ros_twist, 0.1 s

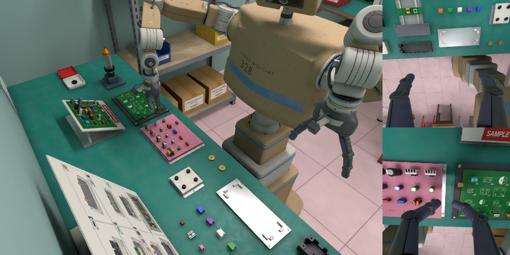R 390 -276 70, 1 0 -100, 2 -100 0, 21, tips 0 -19 146, 0 19 147. L 274 351 291, 0 0 -100, 0 -100 0, 126, tips 0 75 146, 0 -74 147. Base. Camera 785 528 787, -43 -59 -68, -81 59 0

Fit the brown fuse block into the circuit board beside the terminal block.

right_twist: {linear: {x: -0.127, y: 0.171, z: -0.017}, angular: {x: 0.00, y: 0.00, z: 0.00}}
right_gripper: {position: 0.021}
right_thumb: {thumb_x: 0.000, thumb_y: 0.000, thumb_z: 0.000}
right_index: {index_x: 0.000, index_y: 0.000, index_z: 0.000}
left_twist: {linear: {x: 0.000, y: 0.000, z: 0.000}, angular: {x: 0.00, y: 0.00, z: 0.00}}
left_gripper: {position: 0.126}
left_thumb: {thumb_x: 0.000, thumb_y: 0.000, thumb_z: 0.000}
left_index: {index_x: 0.000, index_y: 0.000, index_z: 0.000}
cmd_vel: {linear: {x: 0.000, y: 0.000}, angular: {z: 0.00}}
